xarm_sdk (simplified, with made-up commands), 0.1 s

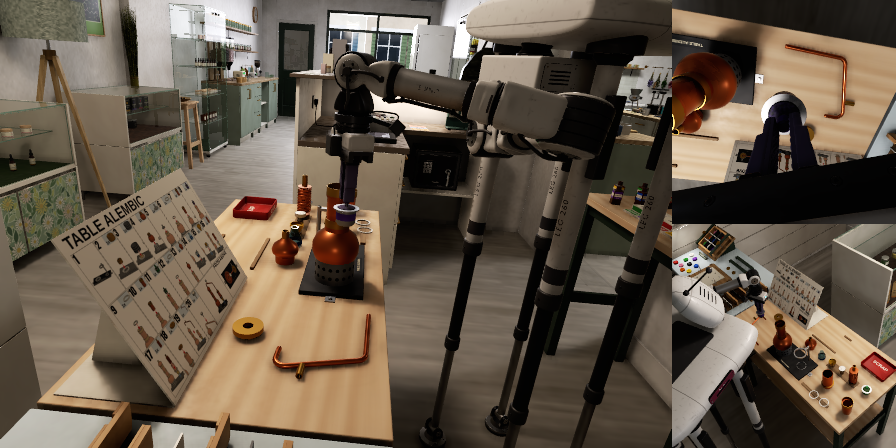R 639 111 271, 1 1 -100, 0 100 1, 13. Base. Camera 922 867 511, -31 -88 -35, -95 31 6
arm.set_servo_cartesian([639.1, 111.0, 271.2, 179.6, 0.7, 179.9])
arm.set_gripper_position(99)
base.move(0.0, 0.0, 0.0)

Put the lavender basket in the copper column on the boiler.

arm.set_servo_cartesian([628.5, 63.3, 299.2, 179.9, 0.3, 172.4])
arm.set_gripper_position(66)
base.move(0.2, 0.1, 0.0)
